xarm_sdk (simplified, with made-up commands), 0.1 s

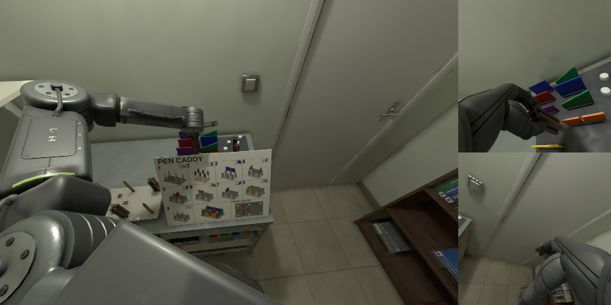R 525 -264 563, 0 0 -100, 100 0 0, 81, tips 13 -10 103, 18 89 104, 3 90 105, -11 90 102, -24 88 86. L 524 366 195, 0 0 -100, -61 -79 0, 19, tips 13 -24 104, 20 -55 105, 6 -55 105, -9 -35 47, -18 -35 43. Base. Head 23 49. Camera 126 31 677, 61 26 -75, 39 -92 0
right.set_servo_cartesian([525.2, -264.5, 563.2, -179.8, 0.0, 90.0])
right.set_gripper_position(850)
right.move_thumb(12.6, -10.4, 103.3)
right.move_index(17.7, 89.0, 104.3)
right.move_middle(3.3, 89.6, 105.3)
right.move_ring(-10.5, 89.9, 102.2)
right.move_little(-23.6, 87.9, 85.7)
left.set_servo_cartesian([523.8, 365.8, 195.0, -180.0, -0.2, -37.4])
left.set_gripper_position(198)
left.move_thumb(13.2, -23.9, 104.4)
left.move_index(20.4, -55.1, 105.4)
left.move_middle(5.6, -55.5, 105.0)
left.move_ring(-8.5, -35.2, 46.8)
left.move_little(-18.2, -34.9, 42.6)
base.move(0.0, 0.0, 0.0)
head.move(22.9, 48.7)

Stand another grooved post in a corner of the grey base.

right.set_servo_cartesian([525.2, -264.8, 563.2, -179.9, 0.0, 90.0])
left.set_servo_cartesian([474.2, 421.9, 206.4, -180.1, 0.2, -38.4])
left.set_gripper_position(41)
left.move_thumb(14.7, -38.2, 100.2)
left.move_index(19.3, -47.2, 103.3)
left.move_middle(5.5, -49.5, 102.8)
left.move_ring(-8.8, -35.0, 47.0)
left.move_little(-17.9, -34.9, 42.6)
base.move(0.1, -0.2, 0.0)
